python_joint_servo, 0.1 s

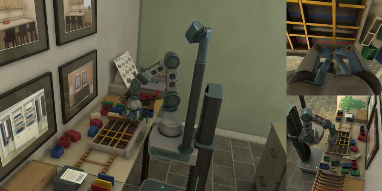R joints 76 -94 -2 138 0 44 148, 340 -83 892, 0 0 -100, -64 -77 0, 7, tips 0 -13 156, 13 0 157, 0 13 156, -13 0 156. Torso joints 561. Base. Camera -83 1344 1749, 22 -88 -41, -96 -28 7
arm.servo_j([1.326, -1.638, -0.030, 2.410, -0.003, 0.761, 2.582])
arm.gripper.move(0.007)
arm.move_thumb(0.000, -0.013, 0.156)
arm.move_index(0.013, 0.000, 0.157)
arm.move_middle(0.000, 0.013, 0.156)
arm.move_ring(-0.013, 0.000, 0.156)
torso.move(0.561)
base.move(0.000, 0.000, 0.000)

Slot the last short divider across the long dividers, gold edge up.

arm.servo_j([1.322, -1.635, -0.002, 2.425, -0.003, 0.718, 2.646])
arm.gripper.move(0.000)
arm.move_thumb(0.000, 0.011, 0.140)
arm.move_index(-0.024, -0.002, 0.129)
arm.move_middle(0.000, -0.021, 0.129)
arm.move_ring(0.023, -0.002, 0.129)
